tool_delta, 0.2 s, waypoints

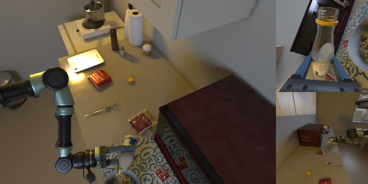R -32 683 239, 98 12 17, -6 94 -33, 56. Camera 833, -1 78 62, 100 1 0

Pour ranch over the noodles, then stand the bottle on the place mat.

R499502500507500516489
